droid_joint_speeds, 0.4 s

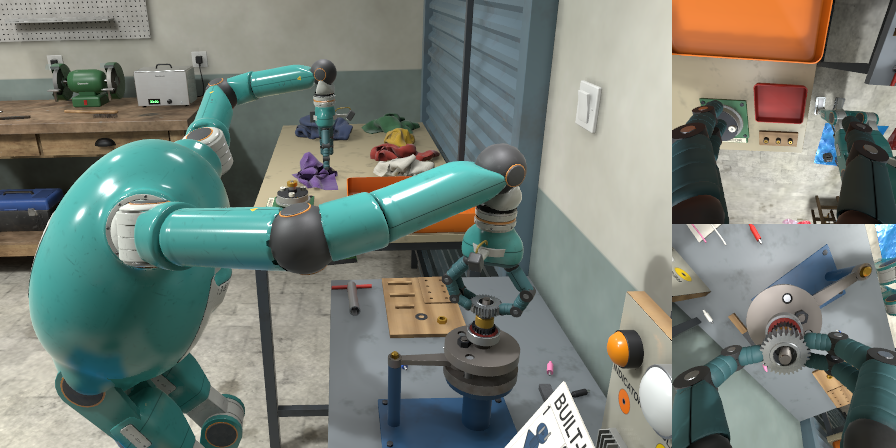R joints 114 65 -71 62 -83 102 54, 621 -322 233, -1 2 -100, -86 50 2, 37, tips 0 -27 129, 12 26 130, -12 27 131. L joints 125 122 -87 109 -72 100 -75, 362 499 252, 1 0 -100, 0 -100 0, 126, tips 0 75 145, 12 -74 147, -12 -74 147. Torso joints 397. Base. Camera 392 -1140 726, -1 92 -38, 100 0 -2

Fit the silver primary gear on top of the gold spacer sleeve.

[-0.04, 0.00, 0.00, 0.03, 0.00, -0.04, 0.01, 0.82, 0.000, 0.000, 0.000, 0.000, 0.000, 0.000, 0.000, 0.000, 0.000, 0.00, 0.00, 0.00, 0.00, 0.00, 0.00, 0.00, 0.00, 0.000, 0.000, 0.000, 0.000, 0.000, 0.000, 0.000, 0.000, 0.000, 0.000, 0.000, 0.000, 0.000]
